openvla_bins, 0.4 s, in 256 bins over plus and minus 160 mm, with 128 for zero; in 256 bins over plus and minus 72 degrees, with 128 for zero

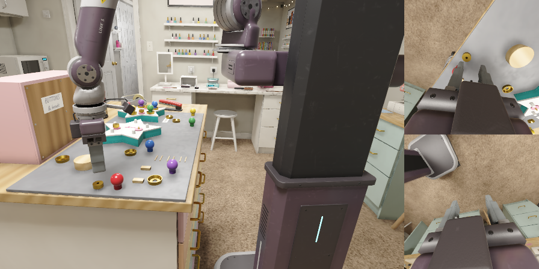R 507 -191 1045, -2 94 35, 13 -34 93, 63. L -261 72 587, -3 93 36, -42 -33 84, 37. Base. Camera 348, 2 -94 -35

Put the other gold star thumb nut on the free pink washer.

128 128 128 128 128 128 171 131 136 116 128 113 123 101 128 128 128
